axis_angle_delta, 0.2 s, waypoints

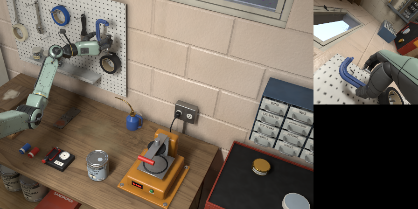R 685 624 562, 68 73 1, 73 -68 -3, 70, tips 20 9 149, 30 98 150, 8 97 150, -14 51 67. Camera 397 -982 1437, 28 72 -63, 95 -32 5

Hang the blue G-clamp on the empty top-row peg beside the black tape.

position: 1.7 1.7 0.1; gripper: 5.5; thumb: 0.6 4.5 -0.9; index: 0.1 -2.0 -0.2; middle: -0.1 -2.1 -0.5; ring: 0.0 -0.1 0.1
